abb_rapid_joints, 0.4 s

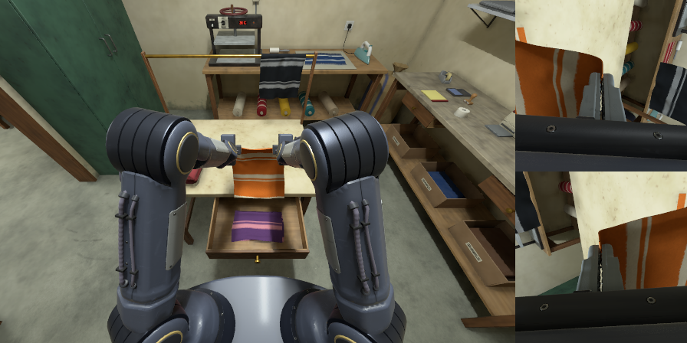R joints -44 48 -40 101 34 -9 -108, 640 -100 1056, 80 0 -60, -60 0 -80, 2. L joints -39 46 -34 101 45 -12 -124, 639 106 1054, 80 0 -61, 61 0 80, 2. Torso joints 591. Base. Head 0 50. Camera 51 0 1600, 64 0 -77, 0 -100 0
T_ROB_R: MoveAbsJ [-44.3,48.3,-40.2,100.9,33.7,-9.2,-108.0], vmax, fine, tool0;
T_ROB_R: g_MoveTo 1.9;
T_ROB_L: MoveAbsJ [-39.2,45.6,-33.6,101.1,45.2,-11.6,-123.6], vmax, fine, tool0;
T_ROB_L: g_MoveTo 1.9;
Set_torso [590.7];
Set_base [0.0,0.0,0.0];
Set_head [0.0,49.9];

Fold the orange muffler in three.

T_ROB_R: MoveAbsJ [-39.4,53.1,-37.9,94.5,32.8,-6.7,-107.1], vmax, fine, tool0;
T_ROB_R: g_MoveTo 0.0;
T_ROB_L: MoveAbsJ [-36.2,51.3,-33.7,94.5,45.7,-8.0,-122.8], vmax, fine, tool0;
T_ROB_L: g_MoveTo 0.5;
Set_base [-0.1,0.0,0.0];
Set_head [0.1,49.9];
